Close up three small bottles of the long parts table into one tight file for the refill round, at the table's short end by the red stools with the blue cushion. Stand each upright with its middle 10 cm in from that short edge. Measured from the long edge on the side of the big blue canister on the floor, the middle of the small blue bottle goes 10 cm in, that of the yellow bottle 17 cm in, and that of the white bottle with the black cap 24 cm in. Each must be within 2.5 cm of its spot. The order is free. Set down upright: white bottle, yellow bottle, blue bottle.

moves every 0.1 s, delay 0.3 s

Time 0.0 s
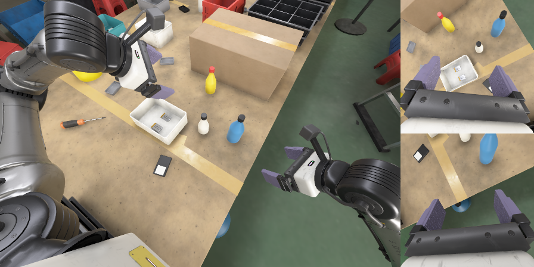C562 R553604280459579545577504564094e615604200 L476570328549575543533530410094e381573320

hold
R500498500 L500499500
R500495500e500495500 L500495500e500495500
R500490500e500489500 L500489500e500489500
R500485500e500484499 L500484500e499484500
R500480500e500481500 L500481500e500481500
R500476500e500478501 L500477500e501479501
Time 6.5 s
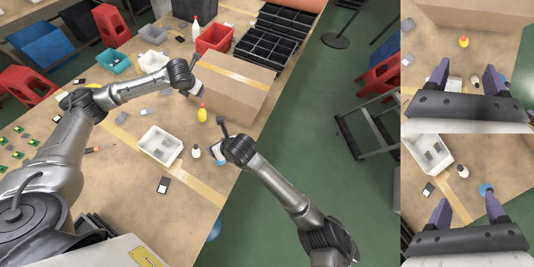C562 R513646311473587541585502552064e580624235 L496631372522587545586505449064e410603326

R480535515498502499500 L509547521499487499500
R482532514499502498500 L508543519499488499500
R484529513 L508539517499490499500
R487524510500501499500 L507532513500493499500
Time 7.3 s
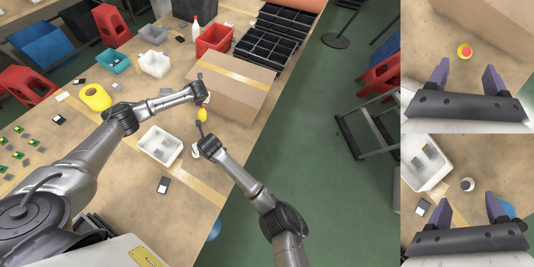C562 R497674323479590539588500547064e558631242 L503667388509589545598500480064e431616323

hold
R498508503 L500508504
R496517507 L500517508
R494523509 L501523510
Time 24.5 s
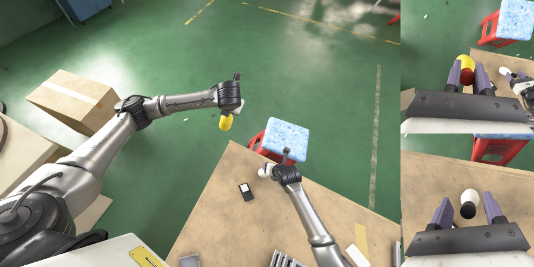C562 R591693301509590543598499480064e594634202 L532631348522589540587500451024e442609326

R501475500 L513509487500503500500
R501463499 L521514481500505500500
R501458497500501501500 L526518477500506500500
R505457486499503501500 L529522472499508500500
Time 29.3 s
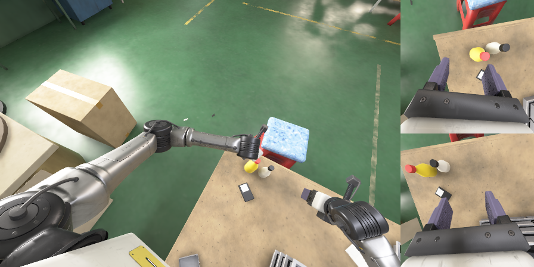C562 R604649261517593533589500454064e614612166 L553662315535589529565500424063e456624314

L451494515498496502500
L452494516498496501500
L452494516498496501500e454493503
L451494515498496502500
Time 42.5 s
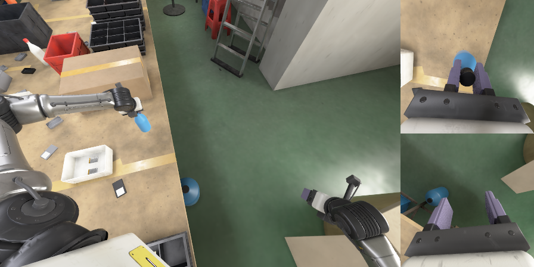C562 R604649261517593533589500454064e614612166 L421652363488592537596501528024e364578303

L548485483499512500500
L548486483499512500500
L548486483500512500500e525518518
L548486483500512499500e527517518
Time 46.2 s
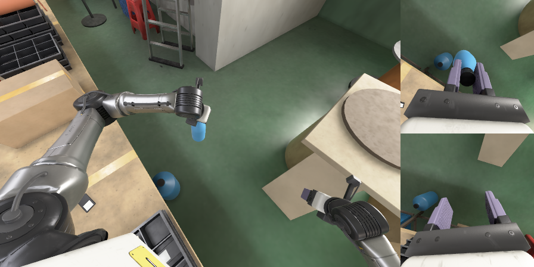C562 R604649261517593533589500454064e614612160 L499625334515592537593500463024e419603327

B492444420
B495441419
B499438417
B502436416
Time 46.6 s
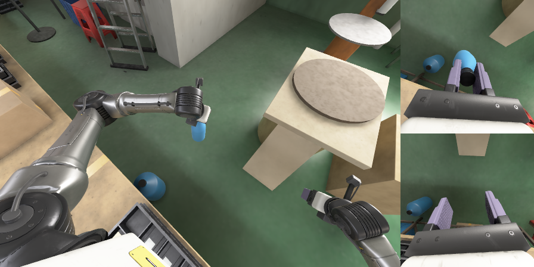C562 R604649261517593533589500454064e615612159 L499625334515592537593500463024e420603327

B507435415
B512435414
B515435414
B519436414
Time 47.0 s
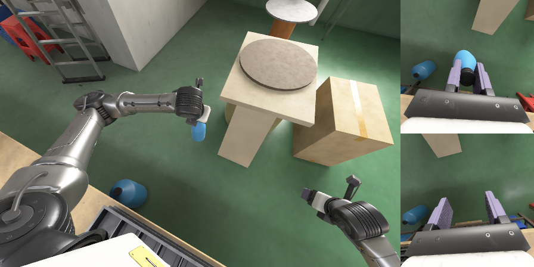C562 R604649261517593533589500454064e616612160 L499625334515592537593500463024e421603328

B524439415
B528441415
B530444416
B532448417
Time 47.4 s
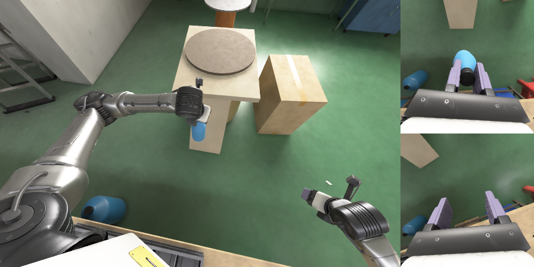C562 R604649260517593533589500454064e616612161 L499625334515592537593500463024e421603329

B534453419
B536458422
B536462424
B535466426
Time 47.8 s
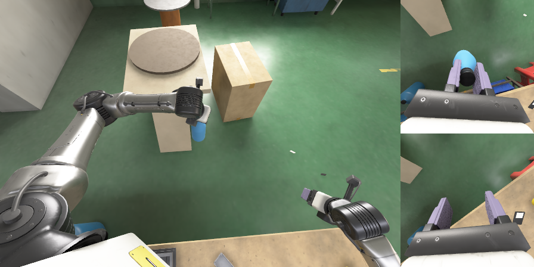C562 R604649260517593533589500454064e616612162 L499625334515592537593500463024e421603329

B534471429
B533475433
B532479436
B530482439
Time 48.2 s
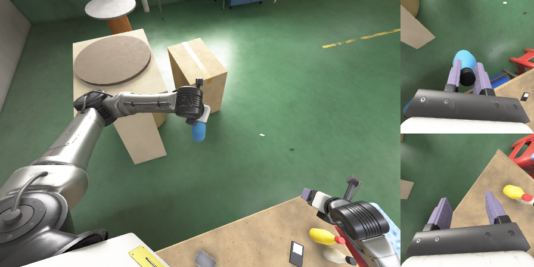C562 R604649261517593533589500454064e614612166 L499625334515592537593500463024e414603327

B527485443
B524488448
B522491452
B520493456
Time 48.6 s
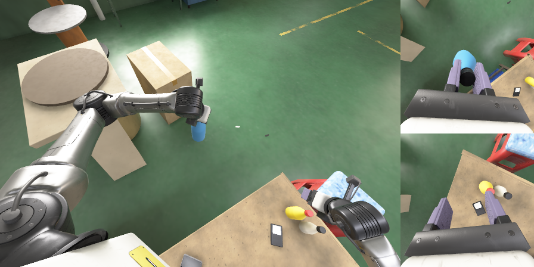C562 R604649261517593533589500454064e614612164 L499625334515592537593500463024e418603329

B517494461
B514495466
B512497471
B510498476
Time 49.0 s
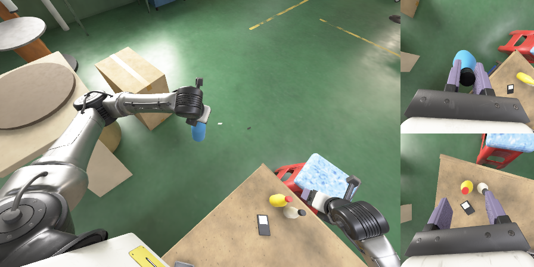C562 R604649261517593533589500454064e614612164 L499625334515592537593500463024e416603328

B507498481
B505499486
B503500491
hold
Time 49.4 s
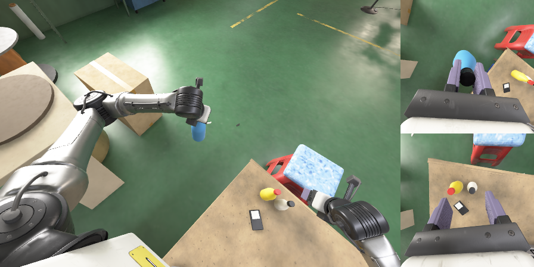C562 R604649261517593533589500454064e614612165 L499625334515592537593500463024e415603327

hold
hold
hold
L508502495500502500500
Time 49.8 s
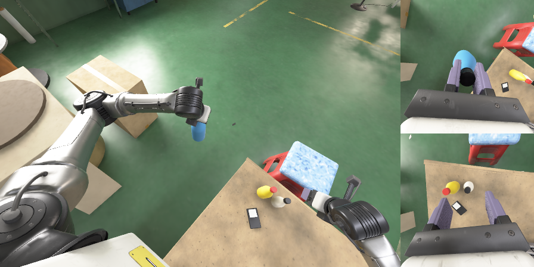C562 R604649261517593533589500454064e614612166 L499625334515592537593500463024e414603327

L517507489500504500500
L527511483499506500500
L533513479499508501500
L538515476499510501500
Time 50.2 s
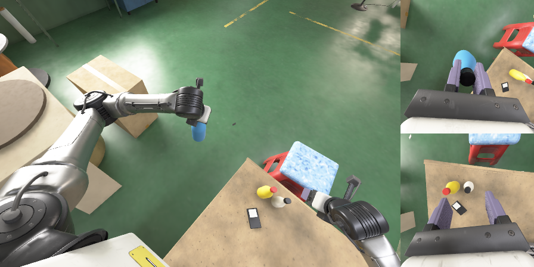C562 R604649261517593533589500454064e614612166 L501626332515592537592500461024e417604327

L541516474499511500500
L543517473500512500500
L543517472500513500500
L543517472500513499500
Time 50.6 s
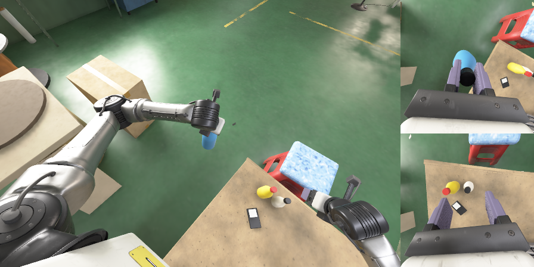C562 R604649261517593533589500454064e614612166 L516632323519592533586501450024e433610326

L543517472500513499500
L543517472500513500500
L543516472500513499500e537509485
L543516473500513499500e536509483
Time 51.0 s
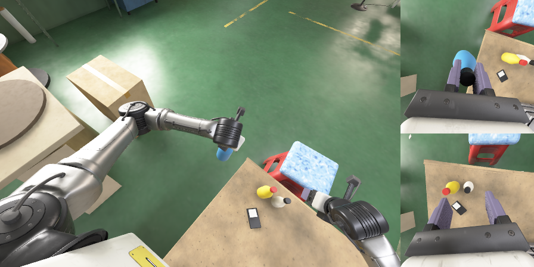C562 R604649261517593533589500454064e614612166 L535640311525592529575500434024e450614322

L542518473500512499500
L541519474501511499500
L539521475501509499500
L532526479500506499500
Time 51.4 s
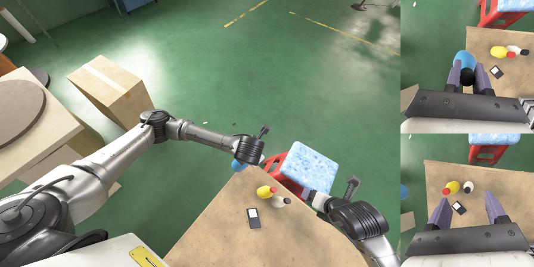C562 R604649261517593533589500454064e614612166 L554648299530592524561500421024e466618315

L524530484
L516532490
L510532494
L505530498
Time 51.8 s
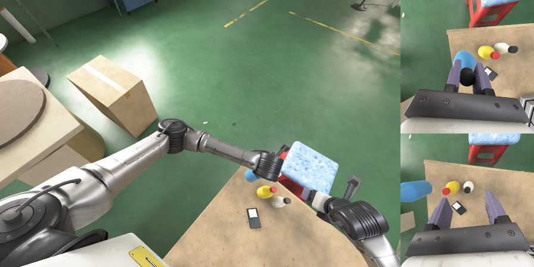C562 R604649261517593533589500454064e614612166 L569659289534592521552501414024e478621306

L501527500
L500522500
L500519500
L500514501
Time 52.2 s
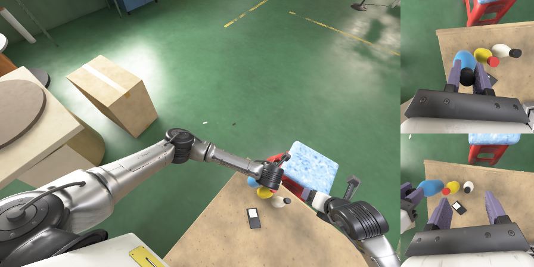C562 R604649261517593533589500454064e614612166 L574673286534592521552500414024e480625301

L499510500
L499505500
hold
hold
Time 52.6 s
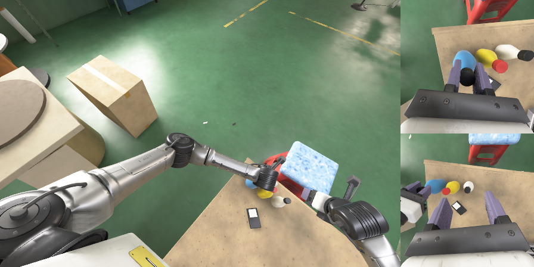C562 R604649261517593533589500454064e614612166 L573680286534592521552500414024e480627299

L500500500500500500539
hold
hold
hold
hold
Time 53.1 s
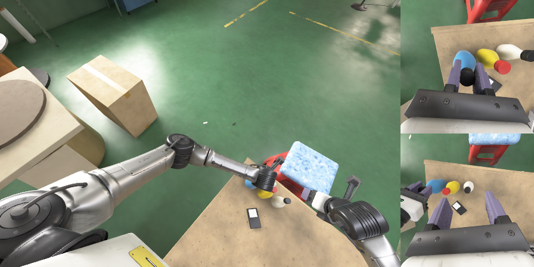C562 R604649261517593533589500454064e614612166 L573681286534592521552500414024e480628299

hold
hold
hold
hold
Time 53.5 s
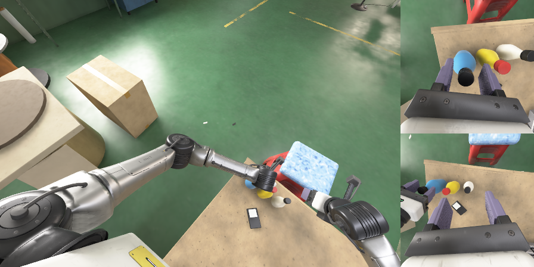C562 R604649261517593533589500454064e614612166 L573681286534592521552500414059e480628299

hold
L500494501
L500483500
L500471500
L499462501
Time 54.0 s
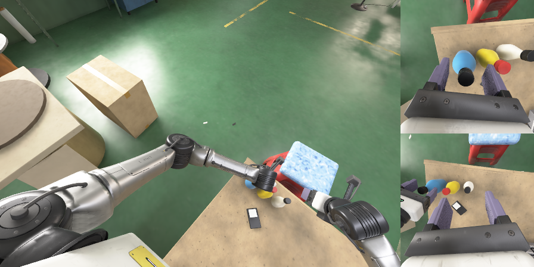C562 R604649261517593533589500454064e614612166 L573681286534592521552500414063e480627299

L493458502
L482459503e487491517
L469466505
L459474506
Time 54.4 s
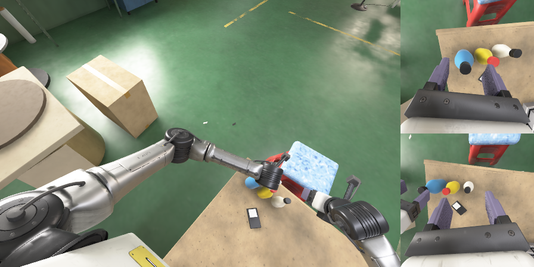C562 R604649261517593533589500454064e614612166 L572665286534592521552500414063e479622304

L457479508
L458482508499500501500
L463485506
L469488505
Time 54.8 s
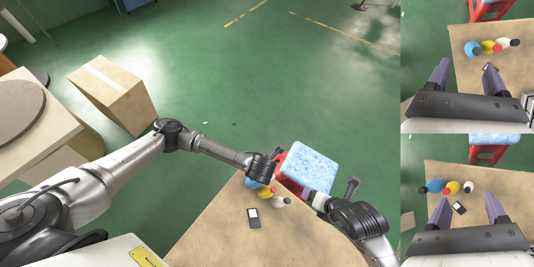C562 R604649261517593533589500454064e614612166 L556652289534592521552500414063e467620313

L480492503
L491496502
hold
hold
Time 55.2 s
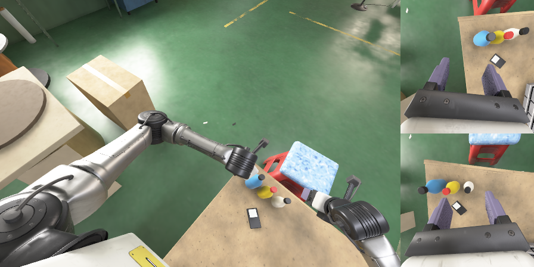C562 R604649261517593533589500454064e614612166 L543647291534592520551500414063e456618319

hold
hold
hold
hold
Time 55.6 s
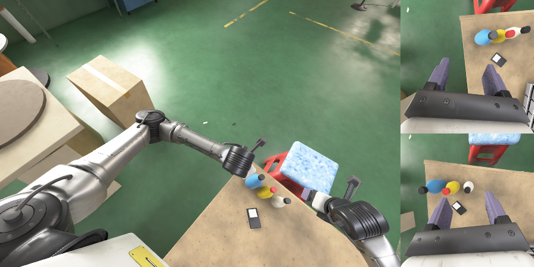C562 R604649261517593533589500454064e614612166 L542646291533592520552500414063e456618319

hold
hold
hold
hold
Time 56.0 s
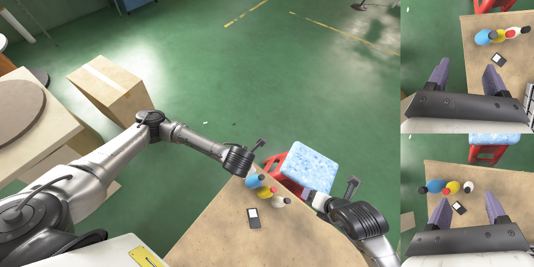C562 R604649261517593533589500454064e614612166 L542646291533592520552500414063e456618319

hold
hold
hold
hold
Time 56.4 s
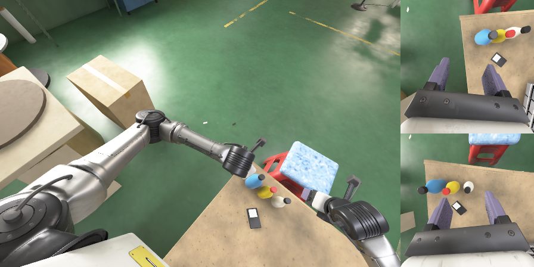C562 R604649261517593533589500454064e614612166 L543646291533592520552500414063e456618319

done
